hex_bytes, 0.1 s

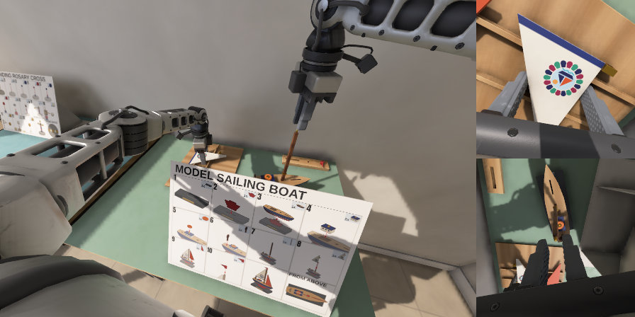R 154 207 348, -1 100 0, 7 0 -100, 19. L -155 503 543, 0 100 0, -3 0 100, 67. Base. Head 19 44. Camera 1345, 0 69 72, 100 0 0

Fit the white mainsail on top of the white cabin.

800800800800800800D478008008008008008007A3800800800800800
